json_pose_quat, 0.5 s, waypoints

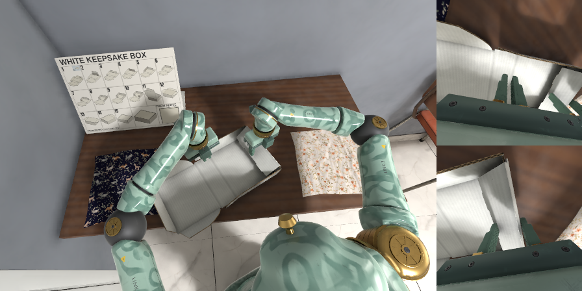R 559 -205 54, -1 1 -100, 8 -100 -1, 45. L 603 -16 88, 1 -14 -99, 7 -99 14, 9. Base. Camera 270 90 764, 45 -21 -87, -46 -89 -2
{"right": {"position": [0.559, -0.205, 0.054], "rotation": [0.003, -0.999, -0.038, 0.004], "gripper": 0.045}, "left": {"position": [0.603, -0.016, 0.088], "rotation": [0.070, 0.997, 0.036, 0.000], "gripper": 0.009}, "base": [0.000, 0.000, 0.000]}

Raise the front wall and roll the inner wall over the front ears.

{"right": {"position": [0.560, -0.207, 0.051], "rotation": [0.000, -0.999, -0.038, 0.005]}, "left": {"position": [0.654, -0.004, 0.091], "rotation": [0.096, 0.995, 0.035, 0.003], "gripper": 0.000}}
